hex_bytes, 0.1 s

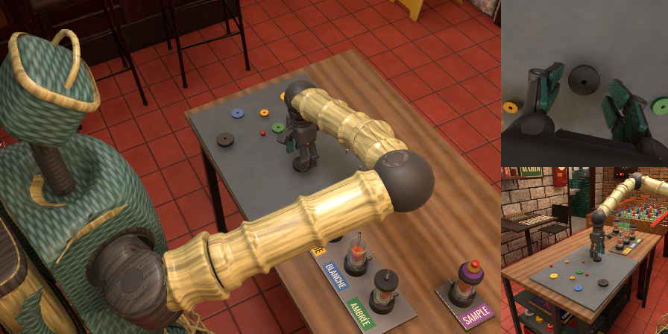R 59 1221 1079, 0 100 0, -43 0 90, 71. Base. Camera 2124, -6 76 65, 100 7 0

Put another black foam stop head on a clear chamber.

7FC7FA85E8008008005CF800800800
